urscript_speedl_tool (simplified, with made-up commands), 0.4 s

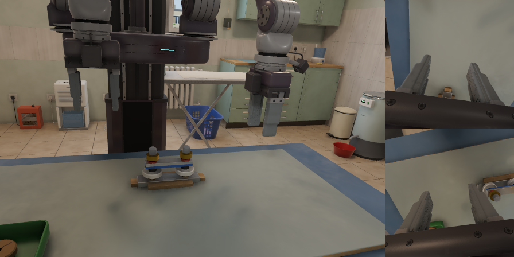R -184 147 520, 0 100 0, 97 0 26, 60. L 165 187 563, 0 100 -1, 26 -1 -97, 60. Base. Camera 308, 2 34 94, 100 -6 0

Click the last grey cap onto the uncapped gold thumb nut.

right: speedl(in_tool([0.000, -0.003, -0.002, -0.01, 0.01, 0.00]), a=5)
right: rq_move(92)
left: speedl(in_tool([0.000, 0.000, 0.000, 0.00, 0.00, 0.00]), a=5)
left: rq_move(91)
set_base([0.000, 0.000, 0.000])
